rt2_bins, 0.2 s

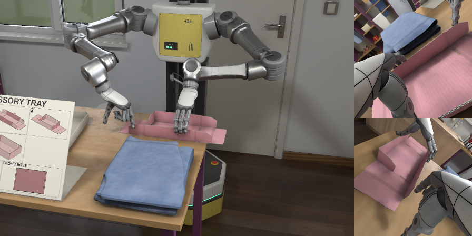R 696 -131 56, -1 -10 -99, 2 99 -10, 68, tips 9 -6 134, 16 109 135, 7 47 80, -11 44 72. L 608 110 34, -3 1 -100, -100 2 3, 104, tips 6 37 117, 25 -138 116, 6 -137 117, -11 -137 114. Base. Camera 2023 365 716, -89 -18 -41, -20 98 1

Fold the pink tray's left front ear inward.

0 111 130 123 128 128 128 87 128 128 128 128 128 128 128 128 128 128 128 128 128 128 128 128 128 128 0 128 128 128 128 128 128 128 128 128 128 128 128 128 128 128
